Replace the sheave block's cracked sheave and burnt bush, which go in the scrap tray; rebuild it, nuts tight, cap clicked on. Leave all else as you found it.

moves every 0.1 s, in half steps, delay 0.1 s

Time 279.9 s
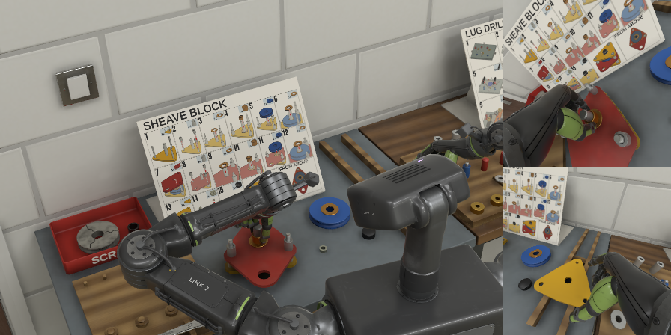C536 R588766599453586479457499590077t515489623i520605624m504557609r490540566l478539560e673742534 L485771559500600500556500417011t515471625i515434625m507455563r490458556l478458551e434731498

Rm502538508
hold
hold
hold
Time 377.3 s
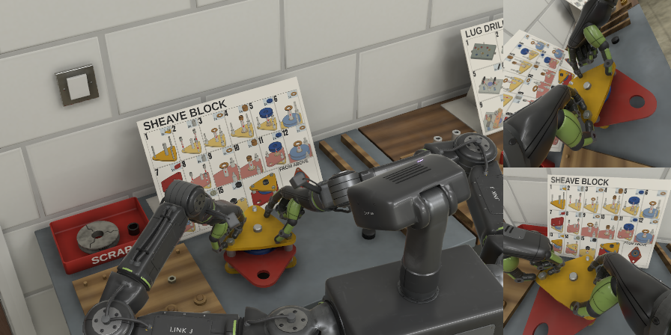C536 R495765559446583485469497595048t521504624i515591624m507544574r490540566l478539560e602729568 L469769549500600500450500414012t517472607i517433608m506457574r490459565l478461558e423743466

Ri497496500
Ri497496500 L499500502499500498500
Ri497496500
Ri497495500 L499500504500498500500t500495500i501506500
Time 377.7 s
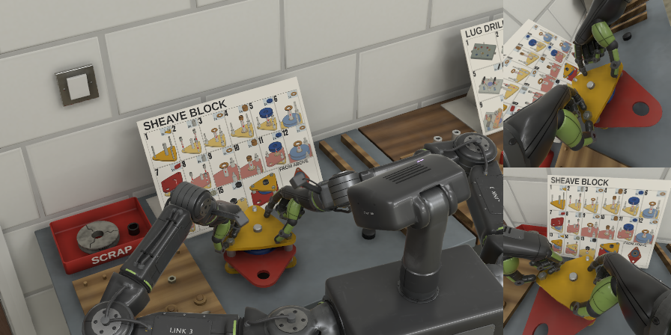C536 R495765560446583485469497595048t521503624i515590624m507544574r490540566l478539560e602729568 L469769549500600500457500410012t517472607i517433608m506457574r490459565l478461559e423742465

L499502504500484500500
L499502502500470500500i501506500
L501500502500464500500t500502499i500501499
Ri497495501 L501500502498468501500t501495496i501508495m500500499r500500499l501500499
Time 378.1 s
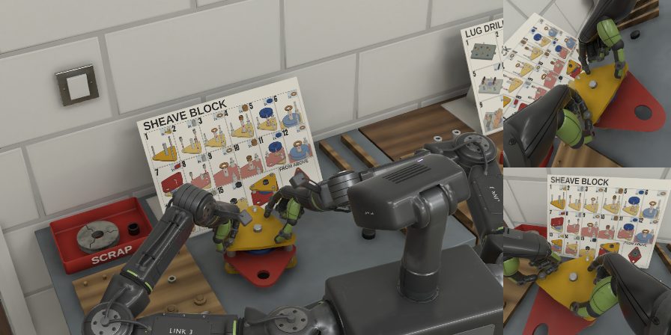C536 R495765560446583485469497595049t521503624i515590624m507544574r490540566l478539560e602729568 L469769549501600500467501406006t517468607i518438609m506457574r490459565l478461559e423742464

L499502504498492501500t502487493i503515491m500500497r500500497l501500497
L499500504500520500500t502481490i504519488
L499500504500532500500m500500497r500500497
Rt492503500 L501502504500536500500t501480489i504521487m500500497r500500497l501499498
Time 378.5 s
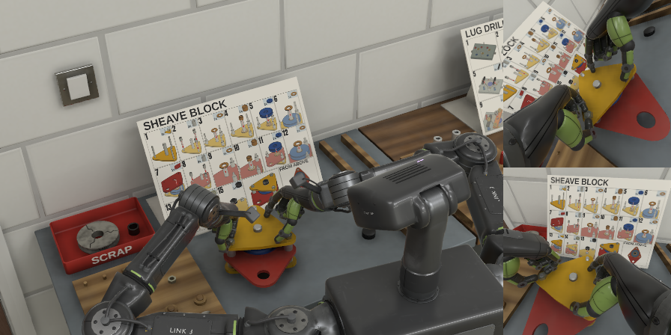C536 R495765560446583485469497595048t521503624i515590624m507544574r490540566l478539560e602729568 L469769549500600500471500404005t519468606i518439608m506457571r490459563l479461557e423742465

L501502504500536500500m500500497l501499498
Ri497494500 L501502504500536500500m500500497r500500497l501499498
L503502503500536500500i505521486m500500497l500500498e500498508
Rt492504500 L502504501500536500500m500500497r500499497l500500498
